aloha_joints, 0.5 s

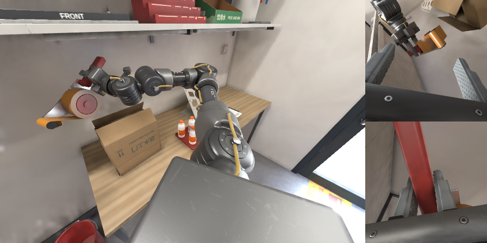R joints 108 74 -95 132 -19 -63 -15, 596 -396 503, 99 -11 8, 1 -54 -84, 22. L joints 85 16 -48 70 -69 36 98, 578 -38 464, -23 -95 -22, 76 -3 -65, 84. Torso joints 752. Base. Head -68 38. Camera 84 -81 660, 29 -73 -61, -93 -37 0
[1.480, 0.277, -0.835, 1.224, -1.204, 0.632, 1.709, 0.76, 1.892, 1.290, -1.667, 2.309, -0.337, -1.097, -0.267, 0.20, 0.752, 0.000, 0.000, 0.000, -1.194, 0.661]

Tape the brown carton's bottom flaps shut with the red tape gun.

[1.478, 0.281, -0.832, 1.229, -1.204, 0.631, 1.711, 0.76, 1.897, 1.285, -1.667, 2.310, -0.352, -1.102, -0.246, 0.00, 0.752, 0.000, 0.000, -0.255, -1.194, 0.661]
